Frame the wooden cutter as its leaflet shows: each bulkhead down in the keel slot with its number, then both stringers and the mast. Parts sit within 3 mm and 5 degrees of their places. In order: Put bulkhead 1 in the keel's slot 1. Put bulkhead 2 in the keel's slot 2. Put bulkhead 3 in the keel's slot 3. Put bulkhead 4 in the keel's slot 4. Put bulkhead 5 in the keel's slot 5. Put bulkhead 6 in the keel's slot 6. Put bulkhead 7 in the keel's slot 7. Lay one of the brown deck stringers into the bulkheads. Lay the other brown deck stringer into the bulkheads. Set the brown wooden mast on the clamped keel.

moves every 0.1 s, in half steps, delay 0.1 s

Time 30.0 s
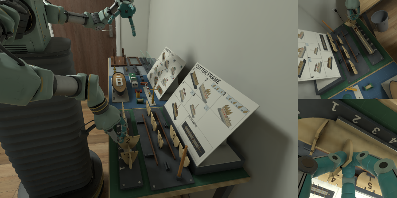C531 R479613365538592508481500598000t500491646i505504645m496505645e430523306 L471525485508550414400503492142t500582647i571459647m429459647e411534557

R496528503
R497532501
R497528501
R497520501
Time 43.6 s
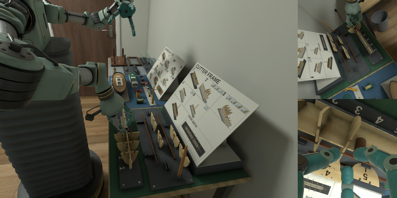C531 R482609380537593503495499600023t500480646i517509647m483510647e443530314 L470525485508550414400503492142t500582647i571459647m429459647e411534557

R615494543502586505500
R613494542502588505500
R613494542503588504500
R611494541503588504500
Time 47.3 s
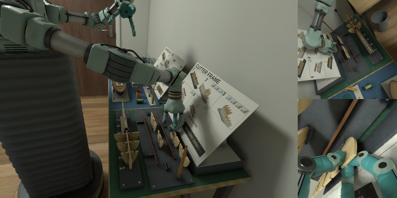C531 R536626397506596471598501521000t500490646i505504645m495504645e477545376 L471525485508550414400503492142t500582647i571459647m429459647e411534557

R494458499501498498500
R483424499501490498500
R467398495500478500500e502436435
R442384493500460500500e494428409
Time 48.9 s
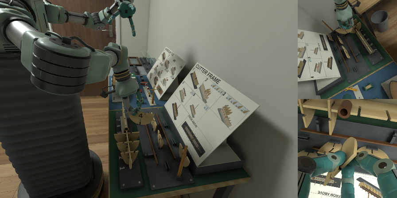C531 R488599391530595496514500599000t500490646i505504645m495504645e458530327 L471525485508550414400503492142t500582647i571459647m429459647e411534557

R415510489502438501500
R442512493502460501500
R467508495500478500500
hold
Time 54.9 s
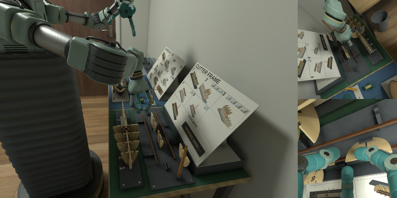C531 R499609411519596480573500569024t500480647i517510647m483510647e473536353 L471525485508550414400503492142t500582647i571459647m429459647e411534557

R571534560502584501500
R560546550502572501500
R544546538502554501500
R525532523503534499500
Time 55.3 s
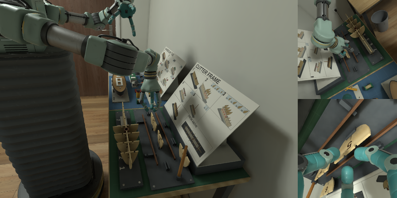C531 R510614420508596475595501531024t500480647i517510647m483510647e478537370 L471525485508550414400503492142t500582647i571459647m429459647e411534557

R511516510
hold
hold
hold
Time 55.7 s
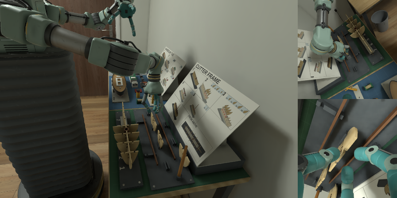C531 R512617422505597475598500521024t500480647i517510647m483510647e479540376 L471525485508550414400503492142t500582647i571459647m429459647e411534557

hold
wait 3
R499496497
hold
hold
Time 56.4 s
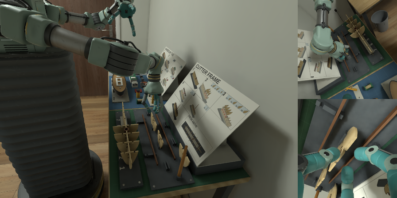C531 R513617422506597475598500521024t500480647i517510647m483510647e479540376 L471525485508550414400503492142t500582647i571459647m429459647e411534557

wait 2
R498506499
R496516498
R496528498
R496536500
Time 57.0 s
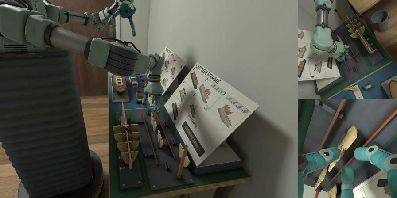C531 R513618421506597475598500521024t500480647i517510647m483510647e479540376 L471525485508550414400503492142t500582647i571459647m429459647e411534557

R497538501
R497534501t500504500i496498500m504498500
R497522501t500505500
Rt500505500i496498500m504497500
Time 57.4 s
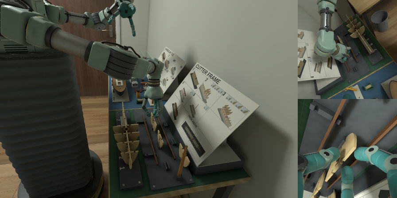C531 R513624421505597475598500521023t500480647i517509647m483510647e478544377 L471525485508550414400503492142t500582647i571459647m429459647e411534557

Rt500505500i495497500m504497500
Rt500505500i495497500m504497500
Rt500505500m505498500
Rt500505500i495497500m505498500
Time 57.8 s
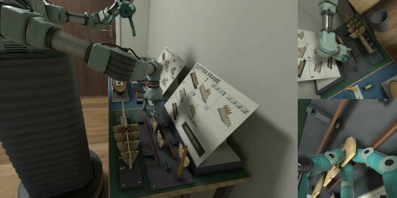C531 R513626422506597475598500521010t500487647i511506647m488506647e478545377 L471525485508550414400503492142t500582647i571459647m429459647e411534557

Rt500499500i499500500m505497500
Rt500511494i486492491m513491491
Rt500522486i474484479m524484479
R498494499t500530478i468480468m530481468
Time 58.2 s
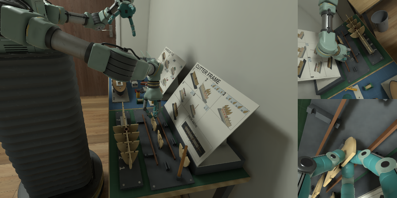C531 R513626422506597475598500521003t500488647i508505647m493505647e478545377 L471525485508550414400503492142t500582647i571459647m429459647e411534557

R498480499t500529479m530482470
R496460498500498500500t500528480i470481470
R487426494500488500500i470481471
R476398489500476500500t500527481
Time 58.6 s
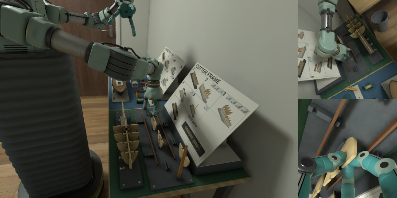C531 R513624422506597475598500521000t500491645i505504644m495504645e478544377 L471525485508550414400503492142t500582647i571459647m429459647e411534557

R457378480500456500500
R438378471500438500500
R424402464499424502500
R417434461497418501500
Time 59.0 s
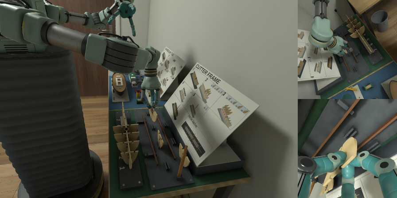C531 R508608419510597477592499539000t500491645i505504644m495504645e479534368 L471525485508550414400503492142t500582647i571459647m429459647e411534557

R418464459497414501500
R418484459498414499500
R419494460499414502500
R417496461500414500500
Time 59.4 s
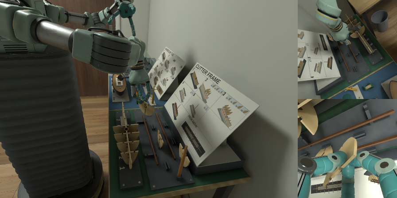C531 R496599413520597483566500575000t500491645i505504644m495504645e475530355 L471525485508550414400503492142t500582647i571459647m429459647e411534557

R417498461499414502500
R417498461500414500500
R418498462500416500500
R423498462500418500500
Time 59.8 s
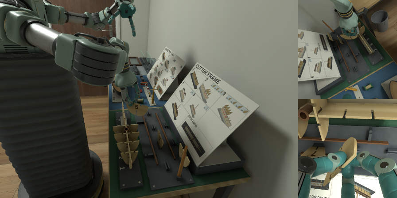C531 R484599408525597493526500597000t500491645i505504644m495504645e468533342 L471525485508550414400503492142t500582647i571459647m429459647e411534557

R433504469500430500500
R449510476500446500500
R467512487500466500500
hold
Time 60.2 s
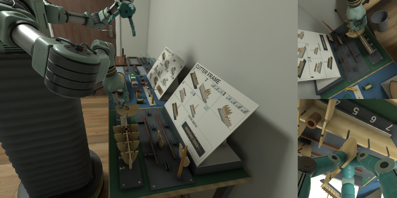C531 R473600403526597504486500599000t500491645i505504644m495504645e460534331 L471525485508550414400503492142t500582647i571459647m429459647e411534557

hold
hold
hold
hold
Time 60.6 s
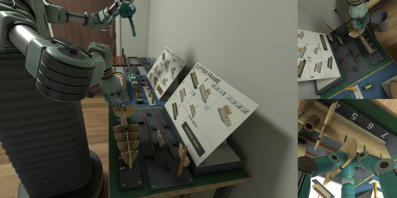C531 R472601402525597506479500598000t500491645i505504644m495504645e458535329 L471525485508550414400503492142t500582647i571459647m429459647e411534557

hold
R497500501499498497500
R497504501500496496500
R496510503
R497514501500496496500
R497522501
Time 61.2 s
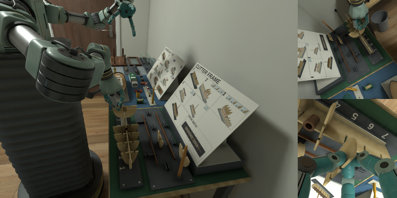C531 R471602402527596506477500597000t500491645i505504644m495504645e458535329 L471525485508550414400503492142t500582647i571459647m429459647e411534557

R497528501
R496534500
R496534500
R496530500
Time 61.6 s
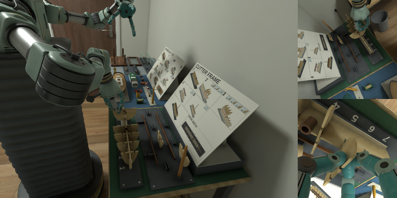C531 R472606402528596506477501597000t500491645i505504644m495504645e458538329 L471525485508550414400503492142t500582647i571459647m429459647e411534557

R497526501
R497520501
R497516501
hold
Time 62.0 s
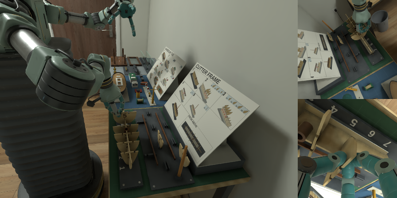C531 R471611402528596506477501597000t500491645i505504644m495504645e457540330 L471525485508550414400503492142t500582647i571459647m429459647e411534557

R498504499
hold
hold
hold
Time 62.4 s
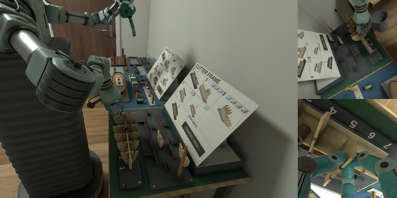C531 R471613402528596506476501597000t500491645i505504644m495504645e457541330 L471525485508550414400503492142t500582647i571459647m429459647e411534557

R498506499500502500500
R498516499
R497528501
R497532501
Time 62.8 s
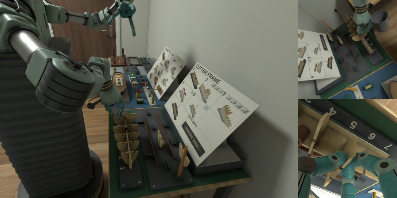C531 R471614402528596506477500597000t500491645i505504644m495504645e457542330 L471525485508550414400503492142t500582647i571459647m429459647e411534557

R497528501
R498522499
hold
R497508501t500521487i476485480m524485480
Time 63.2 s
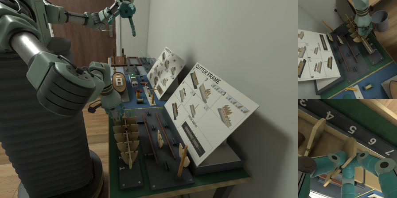C531 R471619402528596506477500597000t500491645i505504644m495504645e457544330 L471525485508550414400503492142t500582647i571459647m429459647e411534557

R497502501t500508496i491494494m509494494
Rt500499500i501500500m499500500
Rt500498500i502501500m498501500
Rt500497500i503501500m498501500
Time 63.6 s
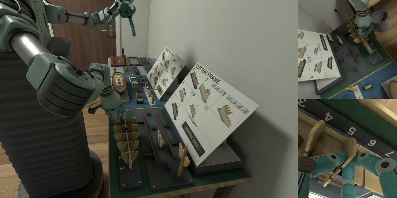C531 R471619402528596506477500597003t500489646i506505645m494505645e456545331 L471525485508550414400503492142t500582647i571459647m429459647e411534557

Rt500497499i503501499m497501499
hold
Rt500498500m498501500
Ri502501501m497501501
